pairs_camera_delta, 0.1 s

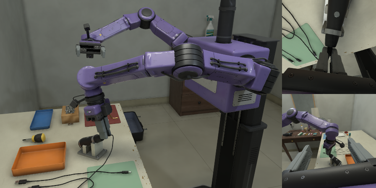R -212 -173 1050, 23 42 -88, -97 -1 -26, 94. L -130 147 898, 22 94 24, 43 -32 85, 12. Camera 1386, 0 -93 -37

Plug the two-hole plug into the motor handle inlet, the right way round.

R: position x=-1 y=+0 z=+0 rotation rx=+0.0 ry=+0.0 rz=-0.1 | L: position x=+1 y=-1 z=+0 rotation rx=+0.3 ry=+0.0 rz=+0.4 grip=-12
